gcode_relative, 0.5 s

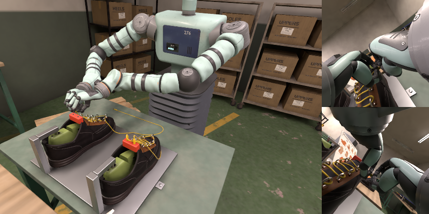R 595 -192 123, 71 34 -62, 62 12 78, 0, tips 15 34 90, 16 45 91, 6 38 55. L 593 -174 120, 53 -23 -81, -84 -4 -54, 0, tips 15 -32 89, 16 -45 91, 5 -37 59. Base. Camera 927 361 491, -76 -41 -50, -50 86 6

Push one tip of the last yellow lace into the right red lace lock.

T1 G91 G1 X1.5 Y-13.3 Z0.2 A0.0 B0.0 C0.0 S0.9
T1 M100 (thumb) -0.2 -5.8 1.4
T1 M100 (index) -0.1 4.4 0.3
T2 G91 G1 X0.6 Y-0.8 Z0.1 A0.0 B0.0 C0.0 S0.6
T2 M100 (middle) 0.0 -0.1 -3.0
